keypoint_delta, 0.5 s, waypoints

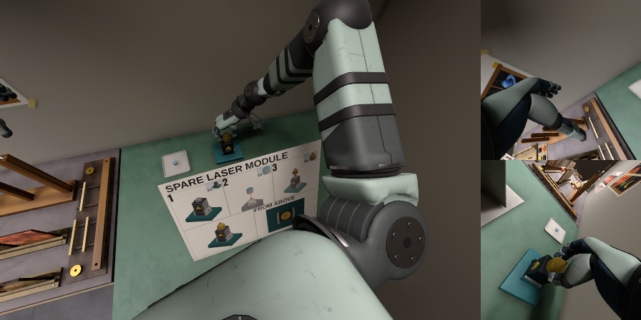R -50 573 421, 0 100 -2, -99 0 -12, 28, tips 12 19 105, 20 60 105, 5 59 105, -8 36 47. L -412 258 243, 0 100 0, 48 0 -88, 81, tips 13 10 103, 18 -89 104, 3 -89 105, -11 -90 102. Base. Head -29 60. Camera 684, 0 87 49, 100 0 0

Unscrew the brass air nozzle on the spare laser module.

R499500500486499449515501551t501496500i500504500m500504500r500498508 L499500500501501501501500501 B500500500
